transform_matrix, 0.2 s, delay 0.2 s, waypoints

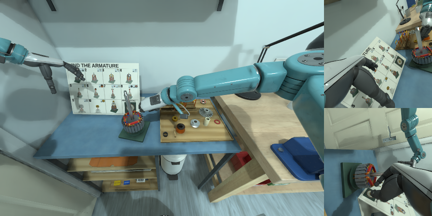R 552 -24 955, 56 18 -81, -9 98 15, 5, tips 15 32 124, 16 61 126, 6 44 73. L 667 290 1067, -5 -14 -99, -68 73 -7, 96, tips 15 12 123, 21 -106 124, 4 -106 125. Base. Head -12 42. Camera 177 -17 1302, 73 -15 -67, -21 -98 0
right matrix: -0.826 -0.089 0.557 0.552 0.014 0.984 0.177 -0.024 -0.564 0.154 -0.811 0.955; gripper: 0.005; thumb: 0.015 0.032 0.124; index: 0.016 0.061 0.126; middle: 0.006 0.044 0.073
left matrix: -0.730 -0.682 -0.053 0.667 -0.670 0.729 -0.142 0.290 0.136 -0.069 -0.988 1.067; gripper: 0.096; thumb: 0.015 0.012 0.123; index: 0.021 -0.106 0.124; middle: 0.004 -0.106 0.125
base: 0.000 0.000 0.000
head: -0.209 0.734

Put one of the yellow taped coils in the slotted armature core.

right matrix: -0.871 0.231 0.434 0.569 0.275 0.961 0.038 -0.089 -0.408 0.153 -0.900 0.965; index: 0.016 0.061 0.125; middle: 0.006 0.044 0.074
left matrix: -0.724 -0.688 -0.050 0.666 -0.677 0.723 -0.139 0.289 0.132 -0.067 -0.989 1.067
head: -0.206 0.733
